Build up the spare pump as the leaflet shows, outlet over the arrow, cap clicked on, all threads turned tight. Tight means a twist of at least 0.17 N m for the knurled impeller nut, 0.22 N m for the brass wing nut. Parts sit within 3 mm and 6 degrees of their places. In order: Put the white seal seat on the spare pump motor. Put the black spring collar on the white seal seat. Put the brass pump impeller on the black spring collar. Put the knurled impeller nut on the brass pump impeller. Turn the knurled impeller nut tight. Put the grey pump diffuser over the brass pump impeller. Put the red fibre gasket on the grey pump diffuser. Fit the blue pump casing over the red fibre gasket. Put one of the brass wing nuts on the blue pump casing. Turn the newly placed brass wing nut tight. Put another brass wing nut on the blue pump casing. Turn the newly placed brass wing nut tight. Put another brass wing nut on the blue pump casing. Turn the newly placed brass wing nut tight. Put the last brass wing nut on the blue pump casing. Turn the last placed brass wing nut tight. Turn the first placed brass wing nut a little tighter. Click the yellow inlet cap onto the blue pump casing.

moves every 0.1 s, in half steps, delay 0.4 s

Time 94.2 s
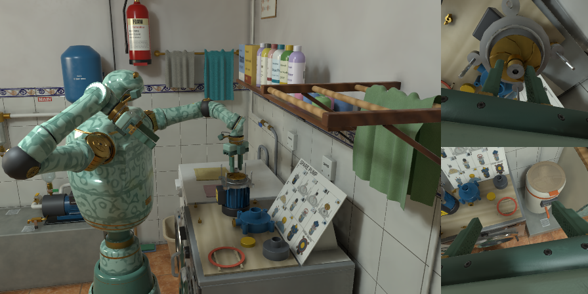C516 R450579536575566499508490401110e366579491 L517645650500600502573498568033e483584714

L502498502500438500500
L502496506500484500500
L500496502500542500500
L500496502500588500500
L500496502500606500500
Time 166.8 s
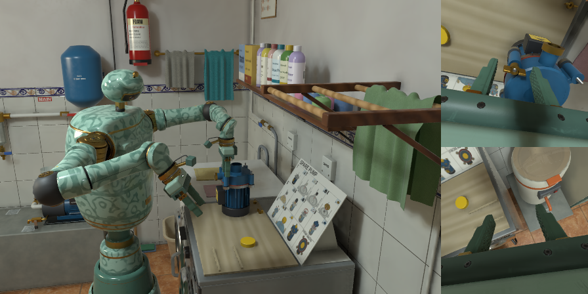C516 R485625513562579497497499400064e386596486 L505643634499600502483498598051e487586703

L557496487
L538500462
L501500442
L473498446
L458498466
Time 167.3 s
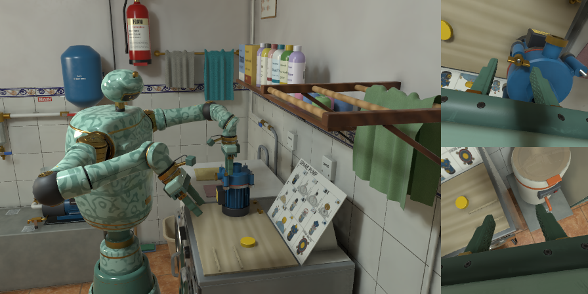C516 R485625514562579497497499400064e386596486 L510640633500600501483499598051e487586702

L451500489e500500502
L450500507
L464500526
L484498537
L512500539
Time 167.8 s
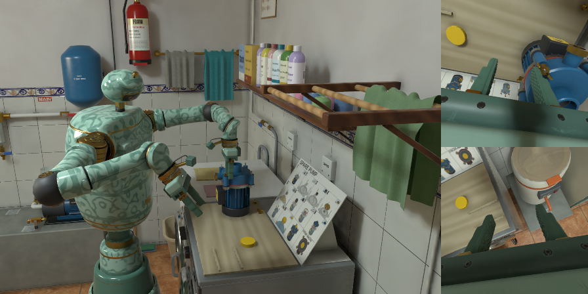C516 R485625513562579498497499400064e386596486 L507641622500600502483499598051e489585692

L536500534
L549500517
L552500497
L536500474
L512500463
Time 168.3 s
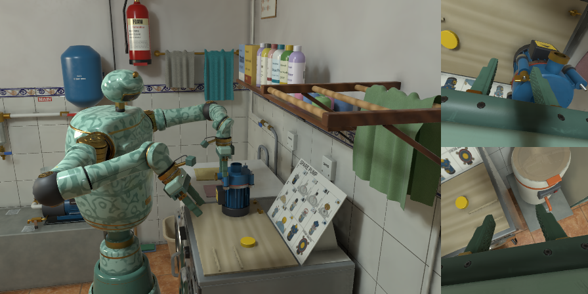C516 R485625513562579498497499400064e386596486 L503641629500600501483499598051e488585699

L486498461
L464498468
L451500485
L448500505
L462498526
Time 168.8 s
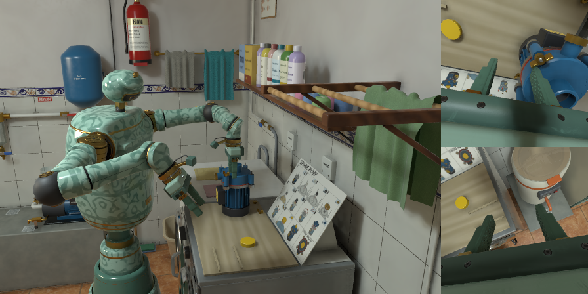C516 R485625514562579497497499400064e386596486 L512641625500600502482498598052e489586694

L484498539e494504538
L512500539e496512530
L534500534
L547500515
L552500495
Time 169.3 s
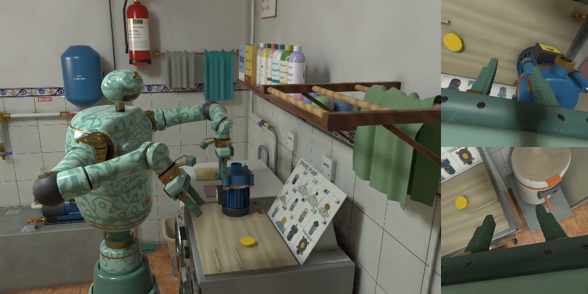C516 R485625513562579498497499400064e386596486 L502641625501600501483499598051e489584695

L535500476
L514500463
L486498461
L464498468
L451500485
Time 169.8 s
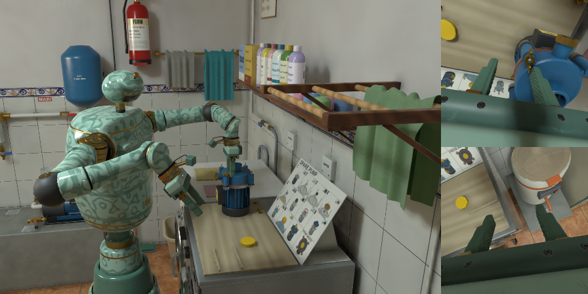C516 R485625514562579497497499400064e386597486 L511641629499600501482499598052e488586698

L448500505
L462498526
L484498537
L512500541
L534500534
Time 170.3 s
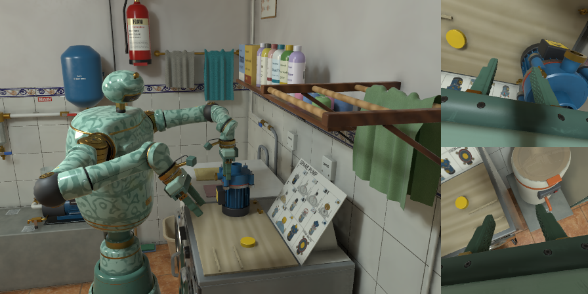C516 R485626513562579497497499400064e386597486 L505641622500600501483499598051e489585692

L547500515
L552500495
L536500474
L514500463e508508458
L486498463
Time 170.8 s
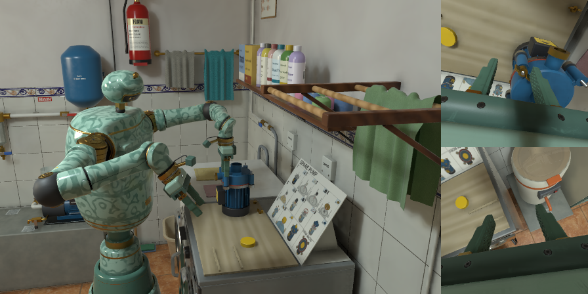C516 R485625513562579497497499400064e386597486 L506641631500600501482499598052e488585700

L464498468
L451500485
L448500505
L462498526
L484498537
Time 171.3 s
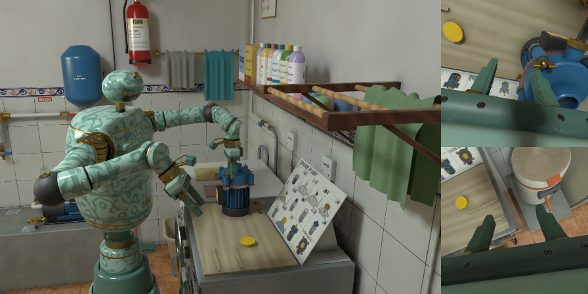C516 R485625513562579497497499400064e386596486 L510641623500600502482498598052e489586693

L512500539
L530500536
L524500533
L510500529502500500460
L501500518502500500460
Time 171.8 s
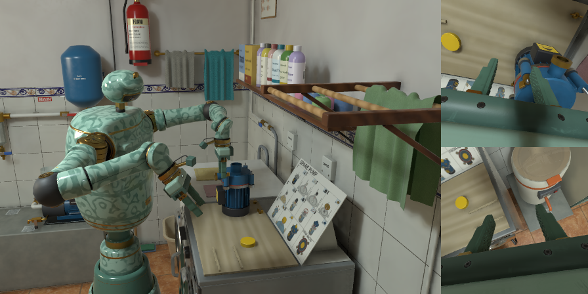C516 R485625513562579498497499400064e386596486 L502641627501600501483499598051e488585698

L498500506502500500463
hold
hold
hold
L500498500500508500500
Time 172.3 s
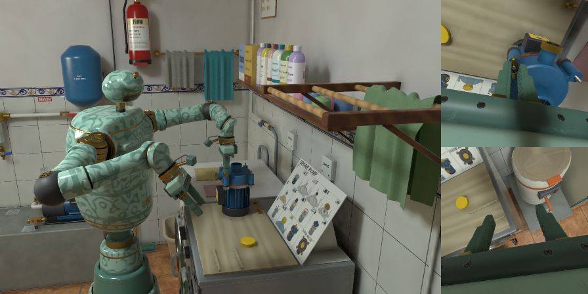C516 R485625514562579497497499400064e386597486 L505642634499600501482499598011e487585704

L500498500500548500500
L500498500498588500500e504536498
L500500500498606500500
L500500500500612500500
L498500500500612500500
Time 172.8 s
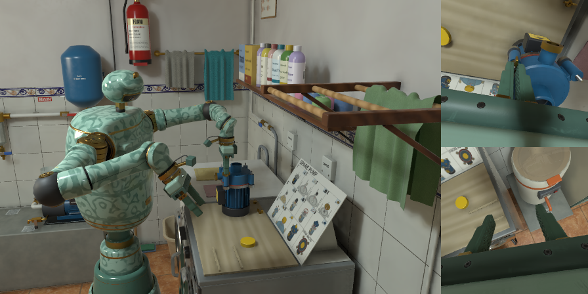C516 R485625513562579497497499400064e386597486 L505642634499600502490498599005e487586703

L498500500500610500500
L498500500500610500500e500540492
L498500500500610500500
L498500500500612500500
L498500500500604500500e499538490
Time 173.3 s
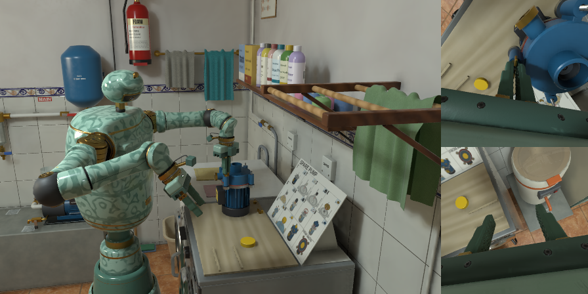C516 R485625513562579497497499400064e386596486 L505641634499600502579500561005e488595703

L498500500498564500500
L498500498498522500500
L498500500500504500500
hold
L498500500500500500517
